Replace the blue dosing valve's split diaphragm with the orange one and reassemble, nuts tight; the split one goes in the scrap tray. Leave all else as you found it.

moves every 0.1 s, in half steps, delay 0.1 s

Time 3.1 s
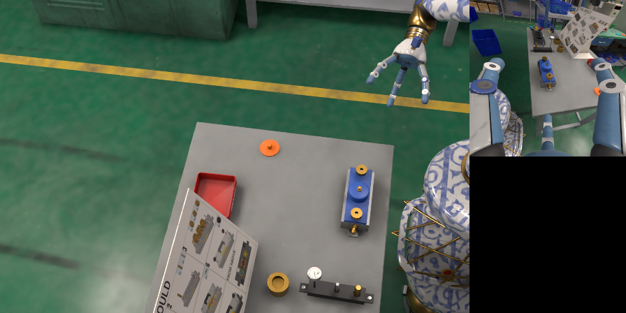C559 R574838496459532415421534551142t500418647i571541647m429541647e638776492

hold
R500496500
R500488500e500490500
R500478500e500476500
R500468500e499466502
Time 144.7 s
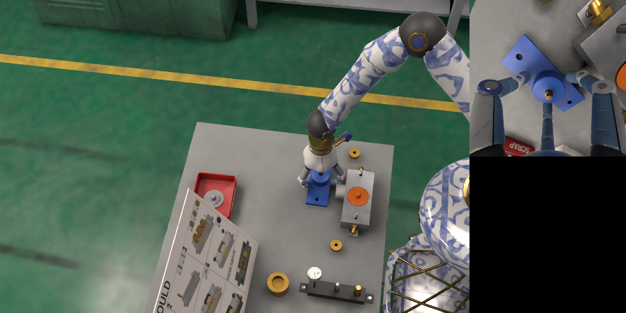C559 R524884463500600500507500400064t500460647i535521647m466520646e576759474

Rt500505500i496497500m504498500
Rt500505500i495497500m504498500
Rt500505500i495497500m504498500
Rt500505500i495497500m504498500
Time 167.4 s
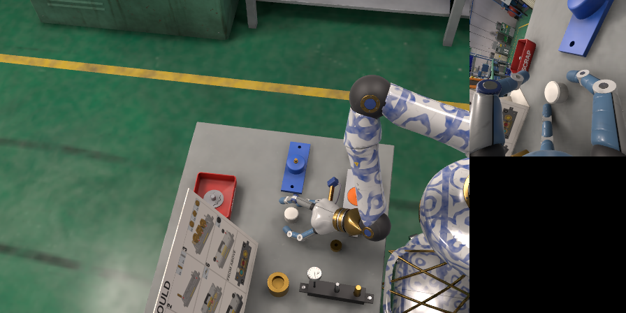C559 R504882437422546543540589478074t500458647i537522647m457524647e550787457

R498504499
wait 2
R498498499498500499500t500506500i496497500m503501500
R500492500495502496500m509496500
R500486500488504490500i495497500m510494500
R499482502479508485500m509493500
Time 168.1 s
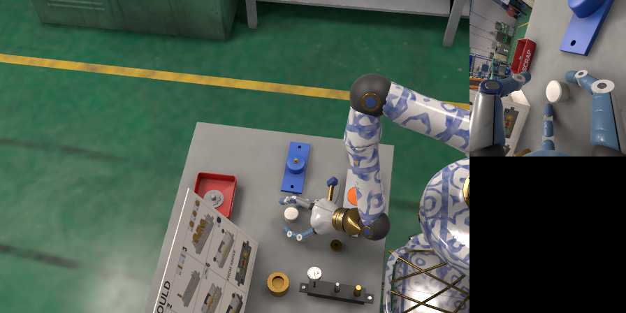C559 R504882437423547542541588476067t500462647i534520647m460525647e551785457

R497482503470512477500t500504499i494497499m502498499e540448542
R497482503464516472500t500500499i499500500m503498500
R497480503461518472500
R496482502462520470500
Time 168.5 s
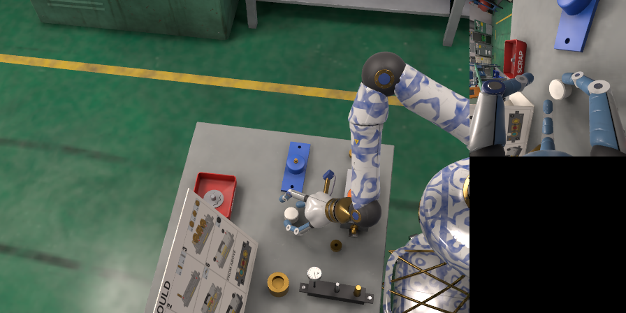C559 R504879437435566537550574455055t500466646i529517646m467519647e558775465

R494488500464522469500i501500500e538466527
R493494499465524467500e527482523
R493500502465524467500
R493502502466524466500
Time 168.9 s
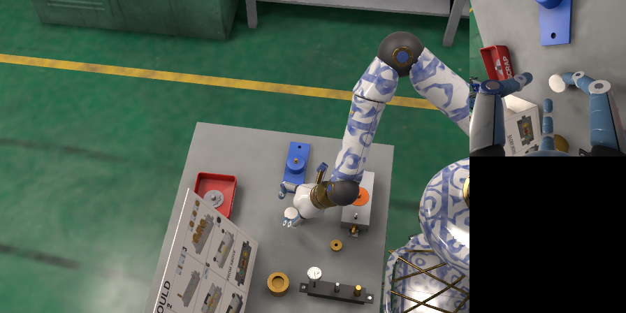C559 R504877437456586525554548431056t500464646i531518647m469518647e566768470

R493504502470526464500
R493504502473526464500e493542523
R496504502478524468500
R499506502481520473500
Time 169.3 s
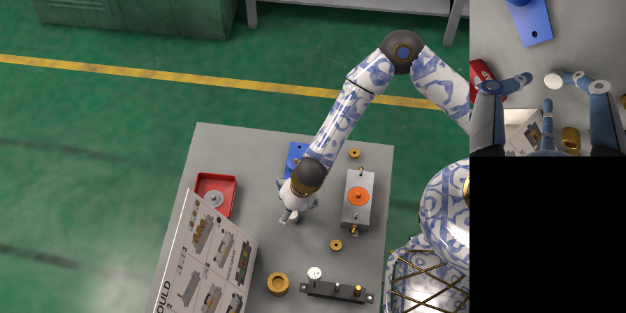C559 R503877436482598510547518414056t500464646i531518647m469518647e566772474

R497506500486516480500
R497504500492510485500
R500502500497506492500
R500502500
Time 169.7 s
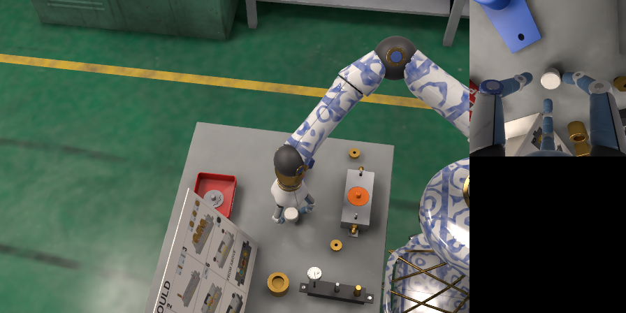C559 R503879436499600500538501408056t500464646i531518647m469518647e564779476

R500502500500500500500
R500500500
hold
hold
R503510497i499500499m501499499
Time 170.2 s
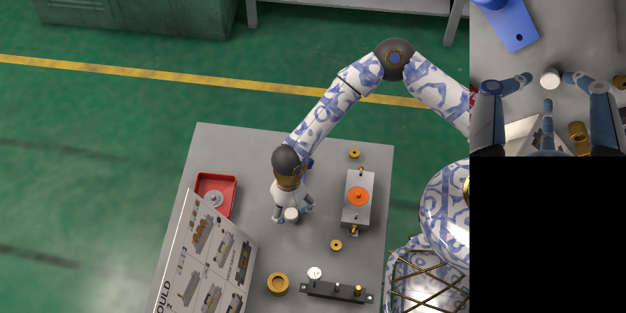C559 R503879436500600500537500407056t500464646i531518647m469518647e564779476

R504520495t500503499i494497498m506496498
R503524497t500501501i498499500m502499500
R501524498t500501500i499499500m502499500
R501520498t500504499i495497499m505497499
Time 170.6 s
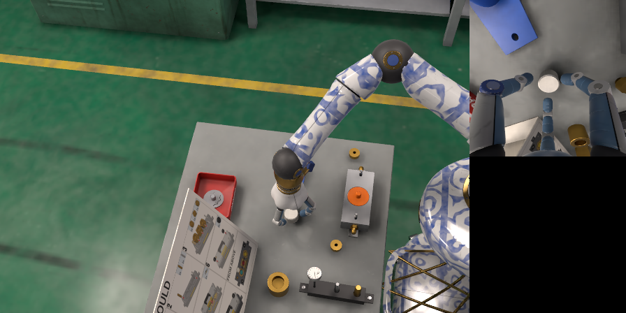C559 R503882436500600500537500407050t500465646i528516645m473516646e563781475

R500514500t500501500i500500501m500499500
R500508500i502501501m498501501
R500506500t500499501m496502501
hold
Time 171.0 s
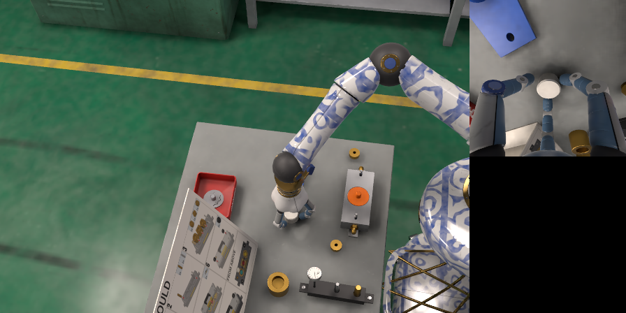C559 R503885436500600500537500407048t500466646i527516646m473515646e562783475

hold
hold
Rt500505500i496498500m505498500
hold
Rt500505500i496497500m505497500
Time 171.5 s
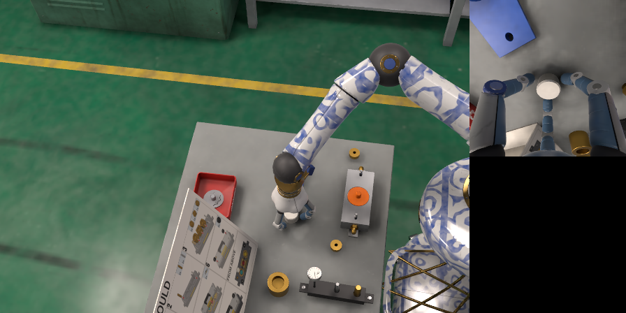C559 R503886436500600500537500407047t500469647i527516647m473516647e562783475

Rt500505500i496497500m504497500
Rt500505500i496497500m504497500
Rt500505500i495498500m504497500
Rt500502500i499500500m505497500
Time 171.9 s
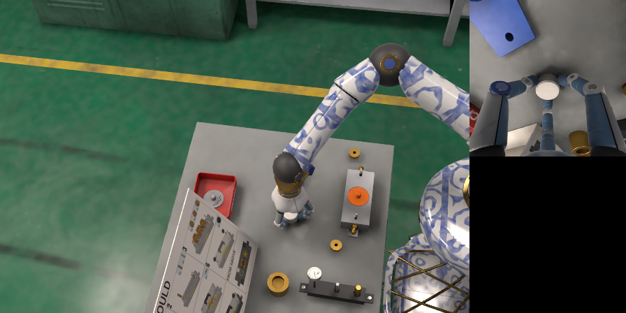C559 R503886436500600500537500407036t500475647i523513647m478512647e562783475

Rt500499500m502499500
Rt500504499i495497498m504498498
Rt500508497i490494496m508496496
Rt500507498i492495497m506497497
Ri492495497m507496497
